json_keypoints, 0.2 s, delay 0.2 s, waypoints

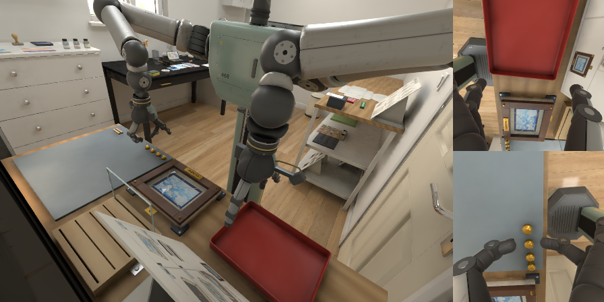R 372 -235 51, 0 0 -100, -100 -1 0, 32, tips 0 -26 129, 23 97 134, 0 24 131, -23 94 136. L 444 272 142, 0 -1 -100, 100 0 0, 126, tips 0 75 145, 23 -103 129, 0 -72 147, -23 -102 130. Base. Camera 763 404 498, -69 -46 -56, -60 79 11
{"right": {"points": [372.3, -235.0, 171.4, 398.4, -235.3, 51.4, 346.1, -235.7, 51.4], "thumb": [0.0, -26.5, 129.2], "index": [23.0, 96.7, 134.0], "middle": [0.0, 23.6, 130.6], "ring": [-23.0, 94.0, 135.8]}, "left": {"points": [443.3, 273.0, 261.9, 516.7, 272.5, 142.1, 370.6, 272.0, 141.8], "thumb": [0.0, 74.7, 145.1], "index": [23.0, -102.5, 129.1], "middle": [0.0, -72.3, 146.9], "ring": [-23.0, -101.6, 130.1]}, "base": [0.0, 0.0, 0.000]}

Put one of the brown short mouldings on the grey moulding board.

{"right": {"points": [372.6, -234.5, 179.2, 397.7, -234.9, 59.1, 346.8, -235.3, 59.3], "thumb": [0.0, -25.1, 129.5], "index": [23.0, 102.5, 129.6], "middle": [0.0, 24.6, 130.4], "ring": [-23.0, 102.1, 129.6]}, "left": {"points": [443.5, 273.1, 261.7, 516.8, 272.7, 141.9, 370.7, 272.1, 141.6], "thumb": [0.0, 74.0, 145.6], "index": [23.0, -102.5, 129.2], "middle": [0.0, -72.1, 147.1], "ring": [-23.0, -102.7, 129.0]}, "base": [0.2, -0.5, 0.000]}
